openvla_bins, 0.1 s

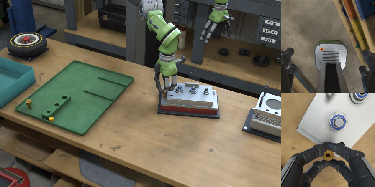R 101 -18 1524, -2 80 60, 51 52 -68, 0, tips 19 -3 145, 18 3 145, -18 6 145, -18 -3 145. L 373 -283 1819, -2 80 60, -84 31 -45, 126, tips 18 74 147, 18 -74 147, -18 -74 147, -18 74 147. Base. Camera 984, 2 -80 -60

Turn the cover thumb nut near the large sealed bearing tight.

128 128 128 127 161 152 0 128 128 128 128 128 128 128 128 128 128 128 128 128 128 128 128 128 128 255 128 128 128 128 128 128 128 128 128 128 128 128 128 128 128
